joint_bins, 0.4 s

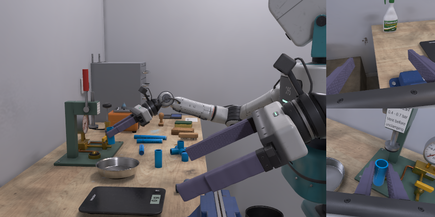R joints 46 45 -26 76 -109 47 -19, 723 -342 112, 82 34 -47, 39 -92 0, 27. L joints -18 50 63 137 -102 81 13, 407 426 238, 87 -12 -47, -7 -99 11, 128. Torso joints 357. Camera 409 953 418, 8 -98 -16, -100 -8 0

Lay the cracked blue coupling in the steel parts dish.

159 119 98 155 98 195 181 0 128 128 128 128 128 128 128 255 128
